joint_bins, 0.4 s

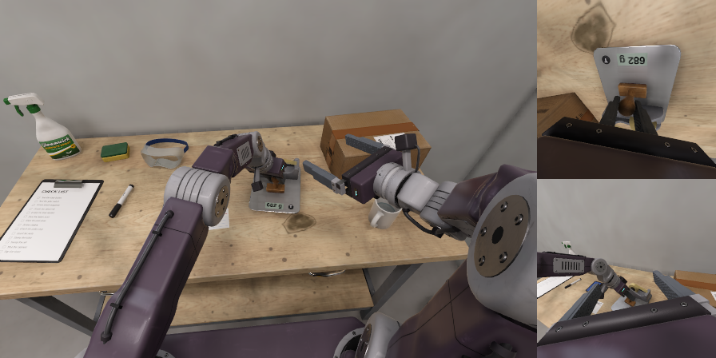R joints 32 -4 146 102 56 32, 448 -180 355, 84 43 -33, 49 -86 12, 110. L joints -21 70 48 19 37 -17, 629 -90 76, 33 -34 -88, 47 87 -16, 29. Torso joints 764. Camera 21 -8 773, 66 -6 -75, -9 -100 0

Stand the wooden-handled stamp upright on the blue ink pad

128 128 128 128 128 128 255 133 100 158 112 120 163 46 128
